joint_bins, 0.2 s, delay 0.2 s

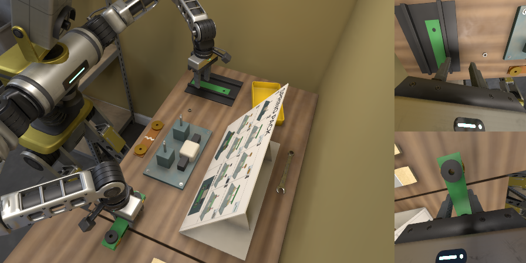R joints 110 63 -107 110 -81 88 -42, 409 -286 61, 0 0 -100, -100 4 0, 35. L joints 127 57 -124 109 -72 82 25, 415 276 89, 0 0 -100, -32 -95 1, 44. Torso joints 359. Base. Camera 686 -518 823, -21 59 -78, 93 36 2

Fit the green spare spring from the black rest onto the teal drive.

128 128 128 128 128 128 128 59 126 133 127 117 126 130 132 102 128 128 128 128
